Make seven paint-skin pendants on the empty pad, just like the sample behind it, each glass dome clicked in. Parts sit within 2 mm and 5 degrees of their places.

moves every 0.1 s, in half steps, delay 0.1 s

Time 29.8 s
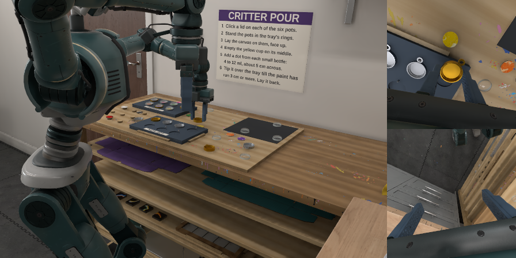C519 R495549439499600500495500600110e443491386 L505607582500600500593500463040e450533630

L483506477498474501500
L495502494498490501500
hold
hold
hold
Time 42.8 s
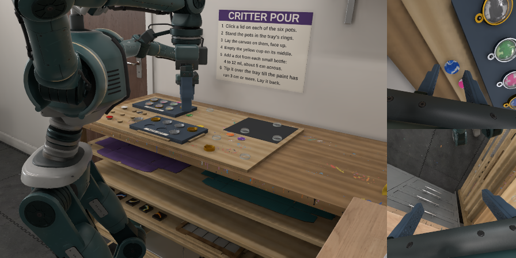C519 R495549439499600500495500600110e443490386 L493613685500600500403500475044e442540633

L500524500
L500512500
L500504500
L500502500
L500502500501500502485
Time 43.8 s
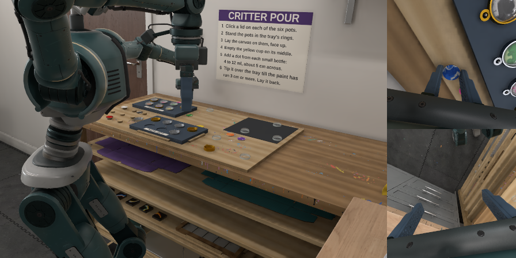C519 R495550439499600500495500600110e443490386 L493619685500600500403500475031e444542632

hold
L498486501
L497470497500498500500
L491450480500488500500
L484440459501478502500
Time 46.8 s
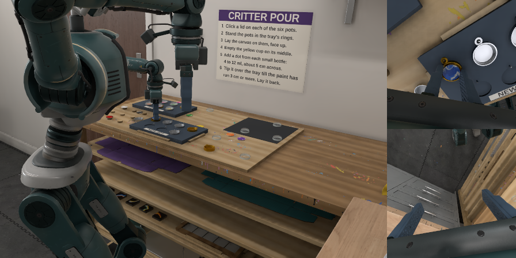C519 R495549439499600500495500600110e443491386 L461613606500600500517500401031e389552628

hold
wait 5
L499500498
hold
hold
hold
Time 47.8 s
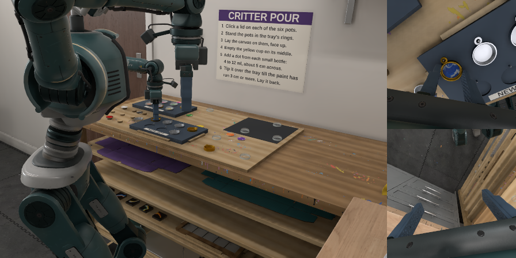C519 R495549439499600500495500600110e443491386 L461613606501600500517500401039e389552628

L500486500
L501472502501500502505
L505472522
L512480545e499508498
L520486577e497510499
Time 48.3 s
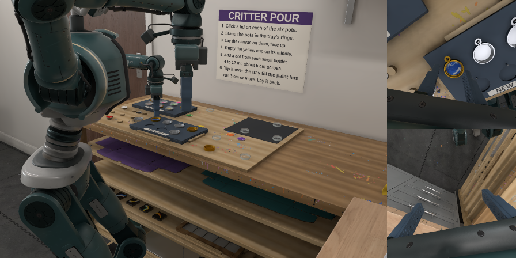C519 R495550439499600500495500600110e443491386 L462608609500600500517500401044e390552628

L527490602499502498500e508500503
L530494614e519494509
L530496614e530492513
L528496615e535490515
L528496615e541484517
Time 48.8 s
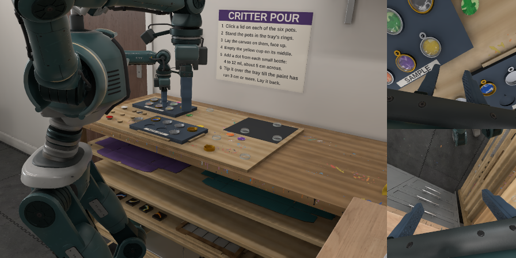C519 R495549439499600500495500600110e443491386 L469606636500600499516499401044e393552629

L530500614e548480518
L531502616e557478518
L531504616e565476517
L530504614
L527506608
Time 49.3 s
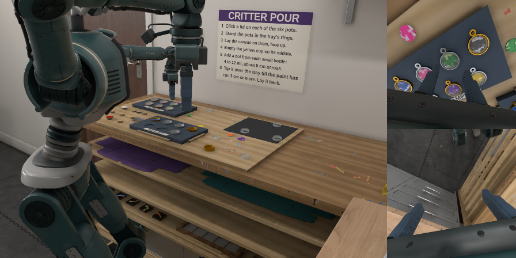C519 R495549439499600500495500600110e443491386 L476606667500600499516499401044e407547634

L527510602
L524520586
L520534568
L510532542
L506516517
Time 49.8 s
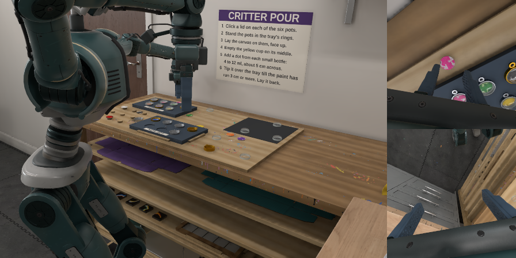C519 R495550439499600500495500600110e443491386 L481611690500600499516499401044e431539635

hold
L500500500
hold
L498512501
L498528501
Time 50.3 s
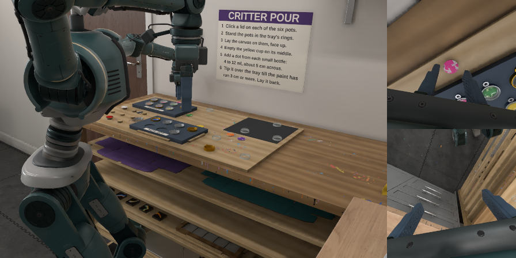C519 R495549439499600500495500600110e443491386 L482612691500600500516500401044e435539634

L498534501
L500526500e510514498
L500514500e504512500
hold
L500500500
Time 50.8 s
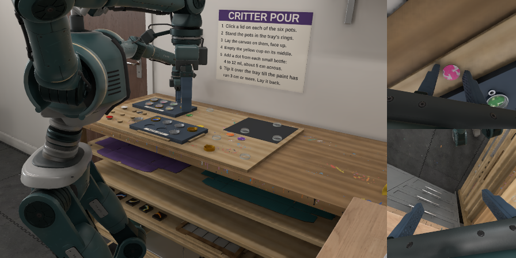C519 R495550439499600500495500600110e443491386 L481618691500600500516500401044e437542634

L500500500500500500485
hold
hold
hold
hold
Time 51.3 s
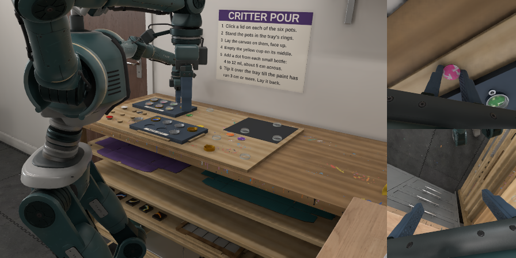C519 R495549439499600500495500600110e443491386 L481618691500600500516500401031e437542634

hold
L502486499500500500497
L500470496
L498450477500490500500
L494440452500476500500
L491456423500462500500
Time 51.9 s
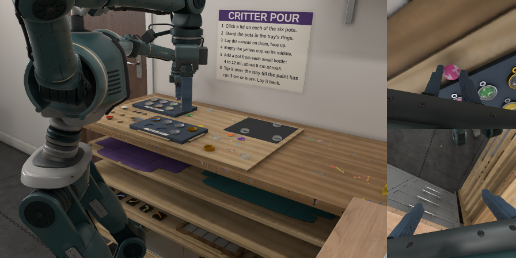C519 R495550439499600500495500600110e443491386 L481611687500600500521500402031e432540635

L489480399500452500500
L491492383498444501500
L489494375498440501500
L488498372498438501500
L487500370498438501500
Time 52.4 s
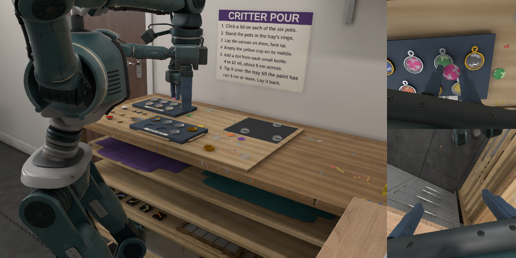C519 R495549439499600500495500600110e443491386 L479606659500600501564501423031e409544635

L489502369496438502500e468510493
L489504369496436502500e482510495
L489506369496436502500e495504498
L487508370496438502500e503498501
L486510368496438502500e515496504
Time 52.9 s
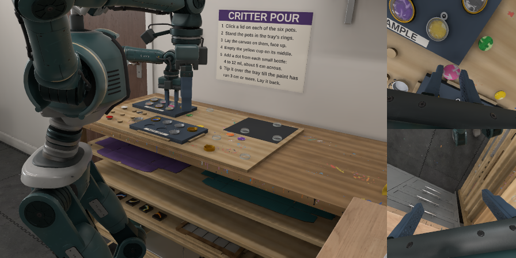C519 R495549439499600500495500600110e443491386 L477606625501600501596500471031e402546633

L487510370498438501500e532492507
L489514389498448501500
L491520418497462503500
L494516452497478503500
hold
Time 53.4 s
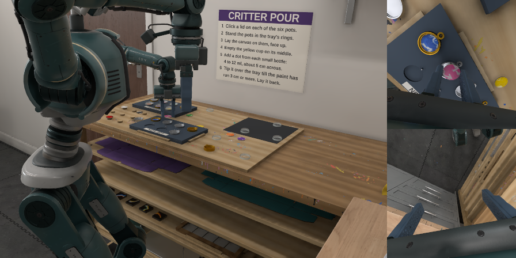C519 R495550439499600500495500600110e443491386 L475609597500600501599500515031e410544635

L498502496498498501500
hold
hold
L499508498
L497518499500498500500
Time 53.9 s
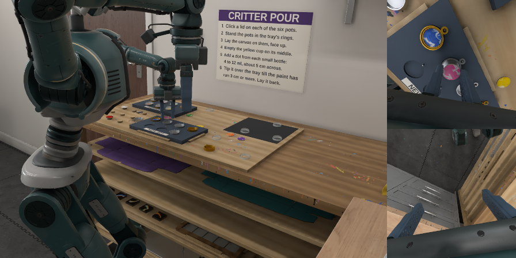C519 R495549439499600500495500600110e443491386 L474609596500600500598500518031e411544635

L498520501
L500512500
L500506500
L500504500500500500508
hold
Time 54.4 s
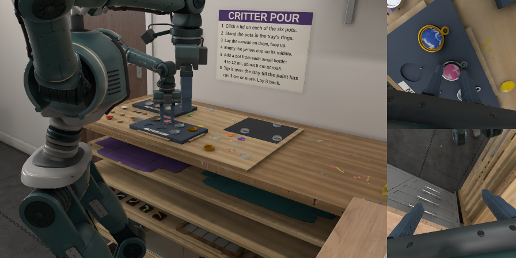C519 R495549439499600500495500600110e443491386 L474613596500600500598500518031e412543635

hold
hold
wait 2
L500484500
L501472502500504500505
L508472512500518500500
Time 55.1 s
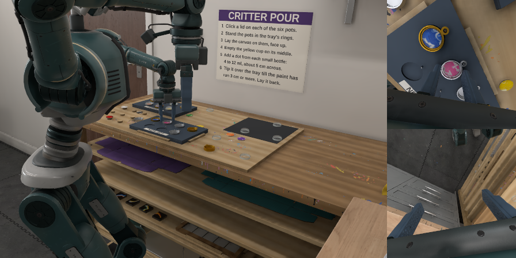C519 R495549439499600500495500600110e443491386 L474611596500600500598500518039e412543635

L515480524500536500500
L525486541500560500500
L533490558500582500500
L537492562500592500500
L537494562500592500500
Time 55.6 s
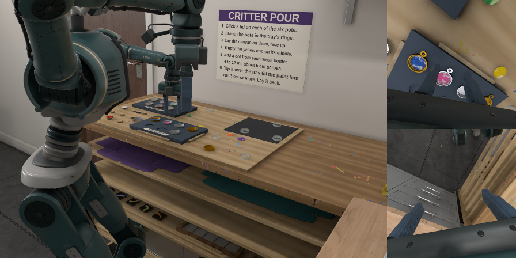C519 R495549439499600500495500600110e443491386 L480606606500600500595500468044e411543635

L537498562500592500500e513500501
L538502564499594498500e518500501
L538516564499594498500e525496502
L537528562502594499500e529492502
L537524562502594499500
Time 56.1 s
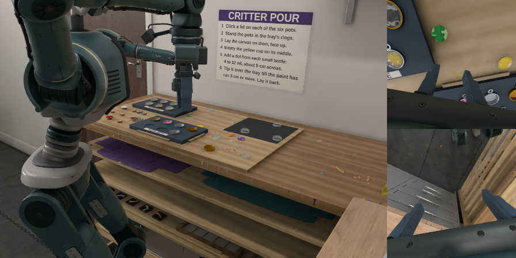C519 R495549439499600500495500600110e443491386 L490608623500600499538499407044e416542635

L536514560502590499500
L529512549499572498500
L519512533499550498500
L510508517502526499500
L504502505502510499500
